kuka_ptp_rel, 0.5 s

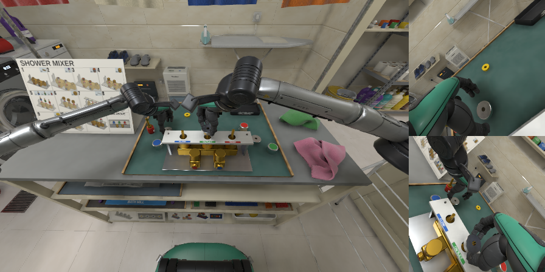R joints 86 38 -73 119 -124 79 -129, 474 -7 142, 0 0 -100, 89 46 0, 33, tips 15 21 125, 24 69 125, 6 68 126, -9 40 59, -21 39 53. L joints 79 51 -77 105 49 -66 52, 576 167 53, 0 0 -100, -100 10 0, 65, tips 15 -7 124, 24 -87 125, 6 -87 125, -10 -40 66, -22 -39 59. Torso joints 221. Base. Head 1 39. Camera 151 1 450, 68 1 -74, 1 -100 0

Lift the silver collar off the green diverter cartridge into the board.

R: PTP_REL {A1 2.13, A2 11.26, A3 5.67, A4 7.66, A5 6.43, A6 5.01, A7 2.55}
R: GRIP(17.7)
R: SET_thumb({thumb_x 0.9, thumb_y 0.9, thumb_z -0.9})
R: SET_index({index_x -0.6, index_y -1.4, index_z -0.1})
R: SET_ring({ring_x -0.6, ring_y 1.7, ring_z -1.4})
R: SET_little({little_x -0.3, little_y 1.1, little_z -1.8})
L: PTP_REL {A1 7.54, A2 -5.71, A3 2.04, A4 7.40, A5 2.70, A6 -14.70, A7 9.69}
L: GRIP(72.4)
